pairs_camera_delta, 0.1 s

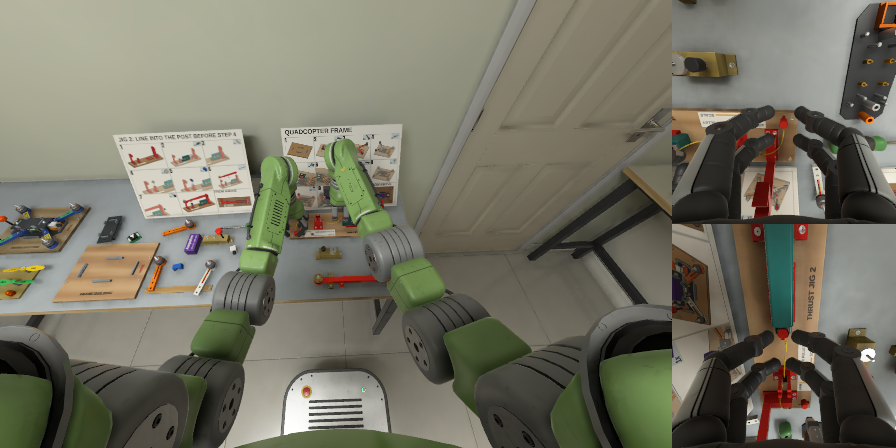R 13 -35 853, 0 58 81, 4 81 -58, 18, tips 18 -18 146, 18 16 146, -18 9 146, -18 -12 146. L -143 18 814, 0 59 81, -100 3 -3, 21, tips 18 19 147, 18 -18 147, -18 -19 146, -18 19 147. Base. Head -2 54. Camera 740, 0 -59 -81

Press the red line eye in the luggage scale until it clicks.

R: position x=+0 y=-1 z=-1 rotation rx=-0.1 ry=+0.0 rz=+0.0 grip=-2 thumb thumb_x=+0 thumb_y=+2 thumb_z=+0 index index_x=+0 index_y=+1 index_z=+0 middle middle_x=+0 middle_y=+7 middle_z=+0 ring ring_x=+0 ring_y=-4 ring_z=+0 | L: position x=+0 y=+0 z=+0 rotation rx=-0.1 ry=+0.0 rz=+0.0 grip=+1 thumb thumb_x=+0 thumb_y=-1 thumb_z=+0 index index_x=+0 index_y=+0 index_z=+0 middle middle_x=+0 middle_y=+0 middle_z=+0 ring ring_x=+0 ring_y=+0 ring_z=+0 | base forward=+0 left=+0 turn_left=+0.0
